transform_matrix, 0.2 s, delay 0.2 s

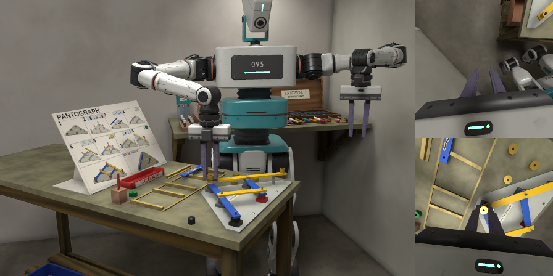R 476 -188 63, 0 0 -100, 23 97 1, 23. L 351 328 168, 0 0 -100, -32 -95 0, 31. Base. Camera 1601 -176 435, -98 -2 -22, -1 100 -2
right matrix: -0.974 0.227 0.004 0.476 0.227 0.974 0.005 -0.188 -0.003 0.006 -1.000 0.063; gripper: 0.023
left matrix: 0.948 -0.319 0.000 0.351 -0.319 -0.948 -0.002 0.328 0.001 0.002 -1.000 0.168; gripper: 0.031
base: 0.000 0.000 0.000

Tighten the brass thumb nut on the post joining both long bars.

right matrix: -0.820 0.572 0.008 0.477 0.572 0.820 0.011 -0.188 0.000 0.014 -1.000 0.063; gripper: 0.018
